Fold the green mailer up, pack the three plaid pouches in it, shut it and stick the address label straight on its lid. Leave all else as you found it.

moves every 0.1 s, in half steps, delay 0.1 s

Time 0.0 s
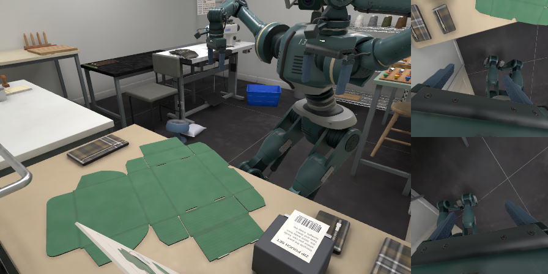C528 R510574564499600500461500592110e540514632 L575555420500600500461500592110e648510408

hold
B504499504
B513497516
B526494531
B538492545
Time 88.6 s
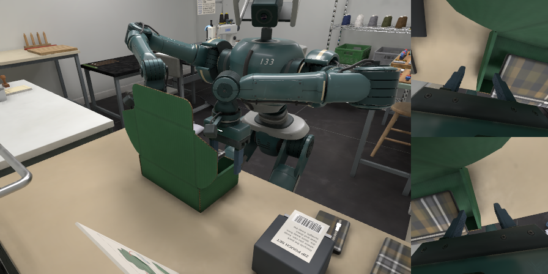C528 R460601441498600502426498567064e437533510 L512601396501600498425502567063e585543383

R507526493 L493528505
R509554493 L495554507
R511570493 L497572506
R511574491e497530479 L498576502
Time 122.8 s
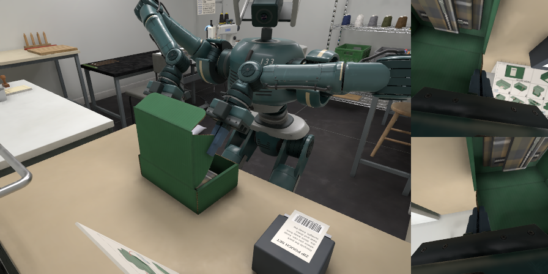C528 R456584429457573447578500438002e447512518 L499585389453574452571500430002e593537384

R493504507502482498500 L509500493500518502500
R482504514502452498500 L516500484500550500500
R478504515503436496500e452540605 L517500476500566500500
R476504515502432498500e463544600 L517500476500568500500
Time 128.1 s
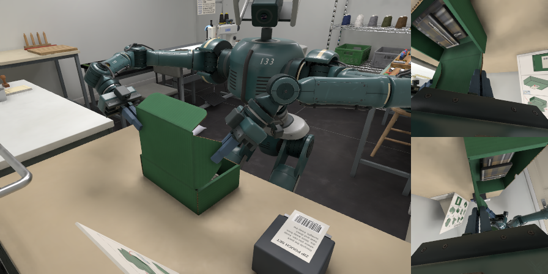C528 R455580417566553447562501579005e429553520 L503585382433574492512500401002e615547385

hold
L500498498
hold
hold
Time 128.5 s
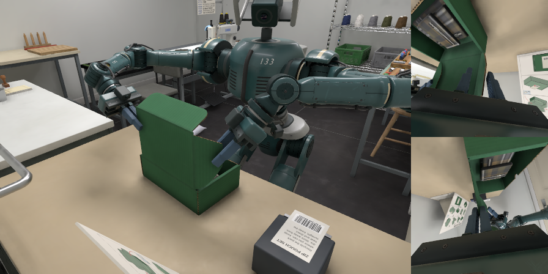C528 R455580416566553447562501579005e429553520 L503585382433574492512500401036e615547385

L504496501
L512488502
L524474503
L540456505
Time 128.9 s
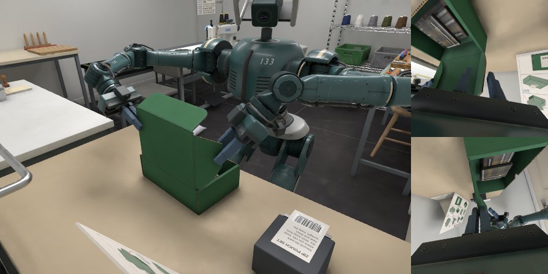C528 R455580416566553447562501579005e429553520 L505583383433574492512500401036e616547385

L543452496500514498500
L535460476500536498500
L517476462500556502500
L500494458501566504500
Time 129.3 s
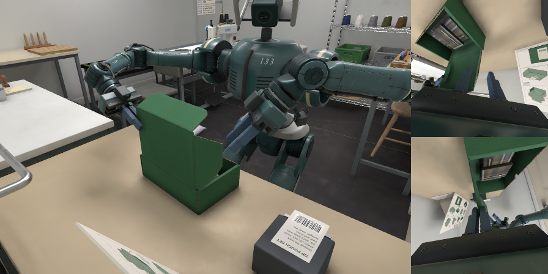C528 R455580417566553447562501579005e429553520 L513574380433574503494500400036e622547388

L485510462505568511500
L473524478510562519500
L467530488515556526500
L469532492516554528500
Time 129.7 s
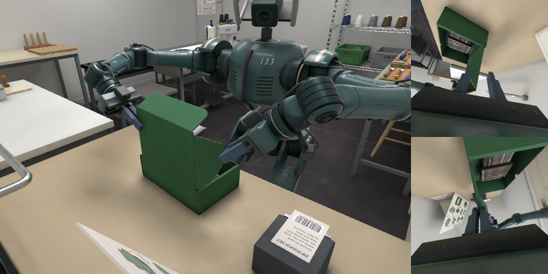C528 R455580416566553447562501579005e429553520 L509577373436566540448501415036e613552384

L467526502513542524500
L463512519506520513500
L457502535e474498499
L456500541e484492500
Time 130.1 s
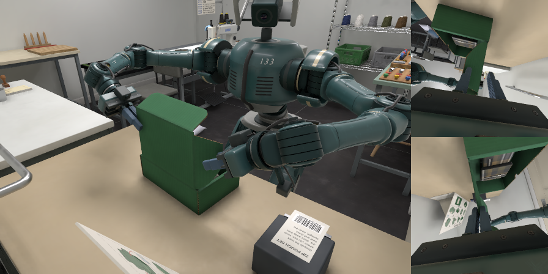C528 R455580416566553447562501579005e429553520 L501581375440553561429499430036e598560381

L459500537
L464500531
R502502500498500502500 L475500521496498503500
R506502503491500509500 L492500515489500509500
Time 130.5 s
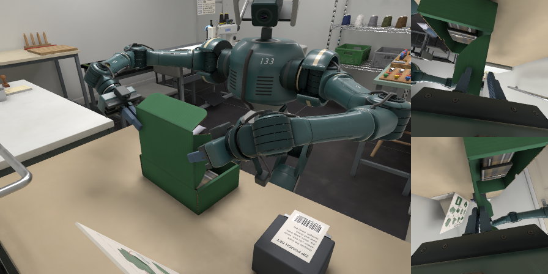C528 R455580417566553447562501579005e429553520 L493581382440553560429499430036e594559381

R509504507480500517500 L503502510482498518500
R513508512468498528500 L508508513470498528500
R516516516461498535500 L514516516461500535500
R518524516456498541500 L514520516457500539500
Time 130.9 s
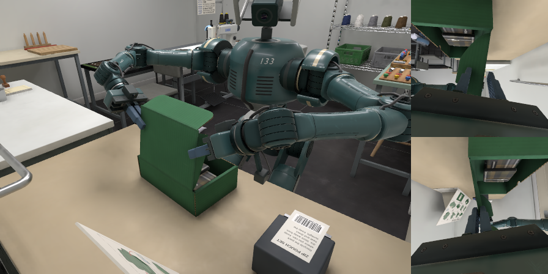C528 R457581419558553437560524576005e429553527 L494582385431553550431475432036e601560381

R516532516454498544500 L512528514454500542500
R512542514454498544500 L511534511452500542500e560522516
R511544510456500543500e502524543 L507536509457500539500
R507544507463500537500 L503534504461500535500
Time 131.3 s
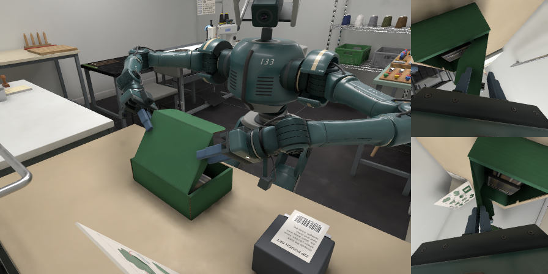C528 R460586422543542420546566559005e428559540 L497588389416543533445433449036e615565384

R506534503474500527500 L502528500472498527500
R502520500488500513500 L502514500488500513500
L507504495497500504500
L514500486
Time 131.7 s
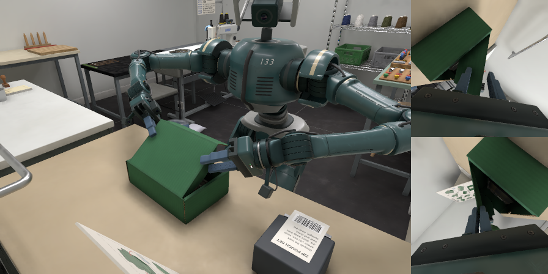C528 R461591423536534413534582546005e429563544 L498593389410534526457418462036e621570387

L523500477
L532502470
L530502472
L516500484
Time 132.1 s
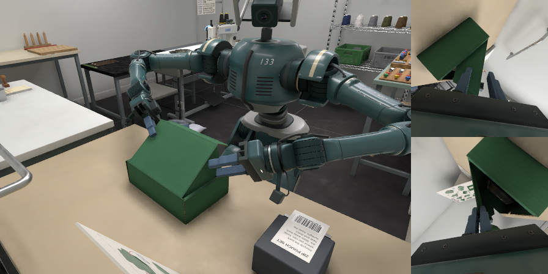C528 R461591423536534413534582546005e429563544 L504593384410534526458418461036e625571388

hold
hold
R498506498502500502500 L513476512501496496464
L527450528503492490500
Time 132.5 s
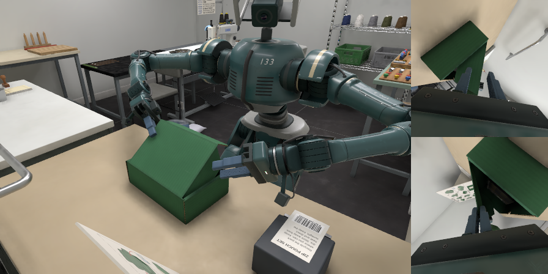C528 R461591423536534413534582546005e429563544 L505593383410535526457419461036e626571389

L536426547504488486500
R498504500500500500500 L532420563504488484500
L499446583506486485500
R498504500 L461480598506486485500
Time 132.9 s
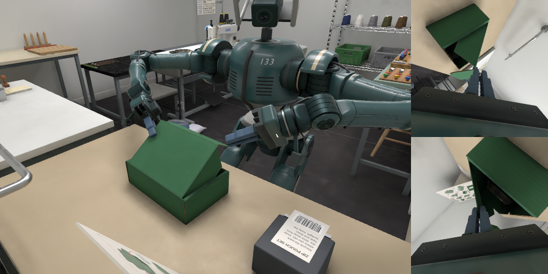C528 R461591423536534413533582546005e429563544 L512577394412543519453424455001e634562393

L436502603506488487500
L428510601506488487500
L428514599506488489500e372478461
L429516597505490491500e363480472
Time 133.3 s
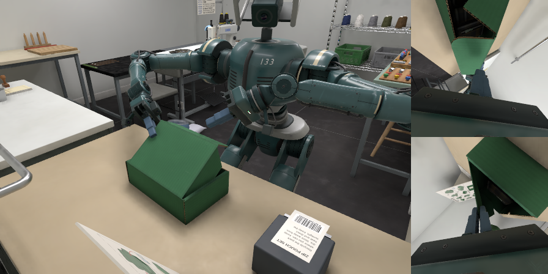C528 R461591423536534413533582546005e429563544 L498578417416552513449431448000e618558385

L434518586505492491500e363494486
L440524569505492493500e381504496
L449530550
L458538531
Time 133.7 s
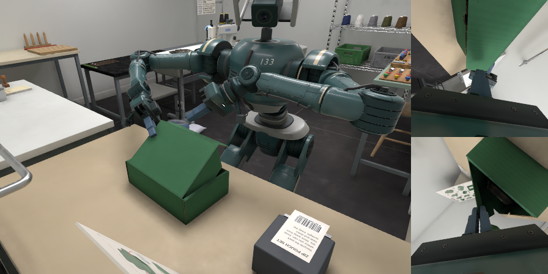C528 R461591423536534413533582546005e429563544 L484583435418557509449436443000e589556381

R498504500500500502500 L469546506500500500500
R500506502 L476552487
R500506502500500502500 L479542475
L478530471
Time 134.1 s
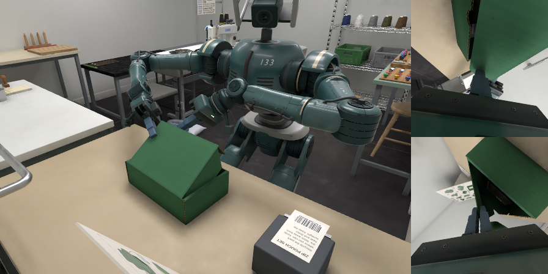C528 R461592423536534413532583545005e429564544 L477592435418557509449436443000e580562382

R500502500500500500500 L474518468
R502502502498500502500 L476512469
R503502504496500503500 L483510478
R505504505493498505500 L490510485
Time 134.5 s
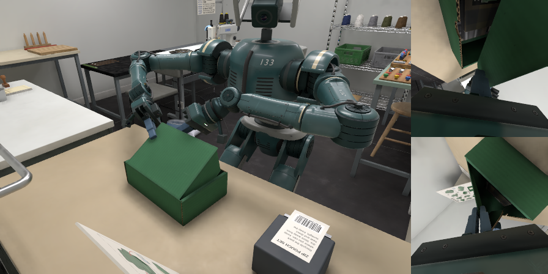C528 R461593423534533412531585544005e429564544 L473595430418557510448436443000e580564382

R507508507491498507500 L497512492e500498500
R509514509487498510500 L502514498
R511518510484498514500 L506518503
R511522510484498516500 L507520505
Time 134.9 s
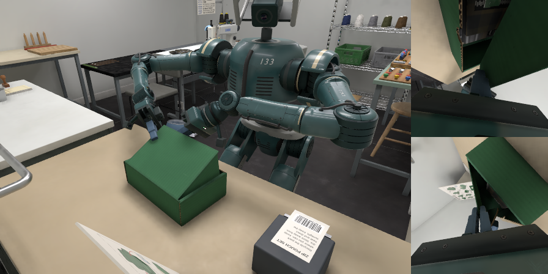C528 R461595424532527409525590536005e429566546 L472598430419557510448436443000e579565382

R511522510486498514500 L507514505
R509520507488498513500 L509502507
R505518507493498509500 L520480519
R503516504497498508500 L529460526502500498500
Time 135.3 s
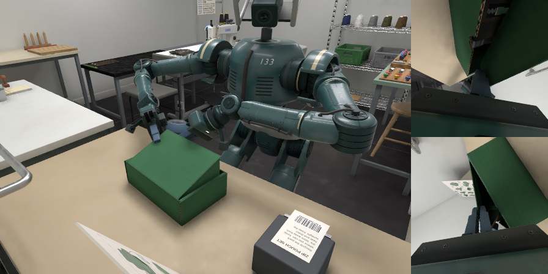C528 R463598425530519407516596525005e431573549 L475601432419558509448436443000e580568382

L525456495514500486500
R502510502 L516456456528498473500e531454492
L509456433534498470500e531484494
L503470428529500478500e520514499
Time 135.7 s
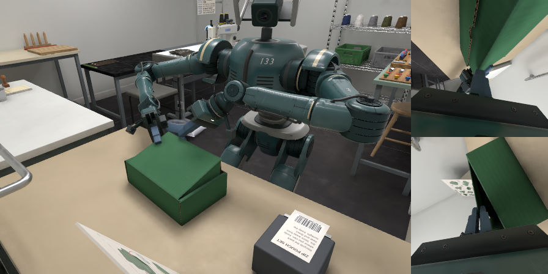C528 R463599425530519406513596524005e432576549 L479592428427566517441452435000e584561381

L496490423518502486500e512522500
L497516445e512518500
L503534478502500498500
L505528495
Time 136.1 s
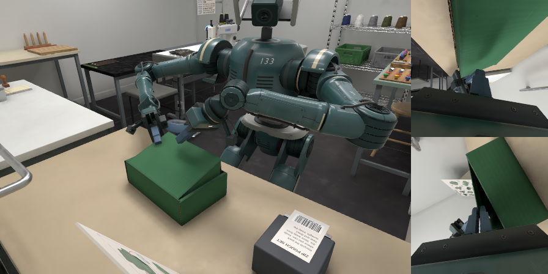C528 R463599425530519406513596524005e432576549 L479591415433570526437466430000e587564381

L502512500
hold
hold
R500502502502500498517
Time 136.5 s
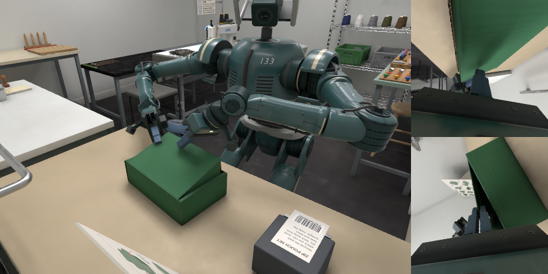C528 R463599425530519406513596524005e432576549 L480594415433570526437466430000e588566381

hold
R500498500
hold
R500496498
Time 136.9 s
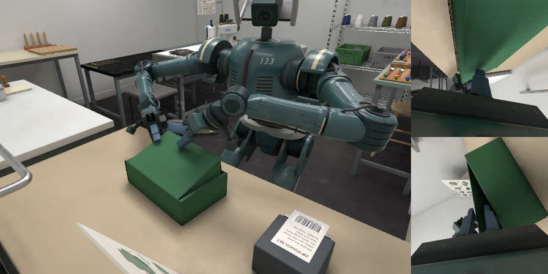C528 R463599425530520407514596525022e431576550 L480594415433570526437466430000e588566381

R498498500
R489498509
R477500519
R466500530 L500502500
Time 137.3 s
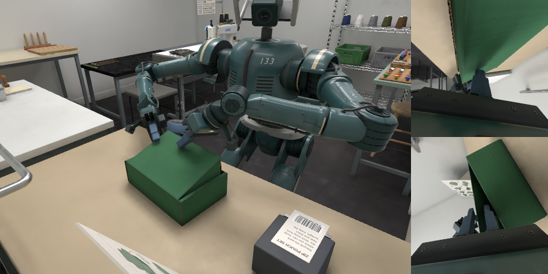C528 R461599427530520407514596525022e432577551 L480594415433570526437466430000e588566381

R461500535
R454500540
R452496542 L500504500
R457480539502500498500 L502520502
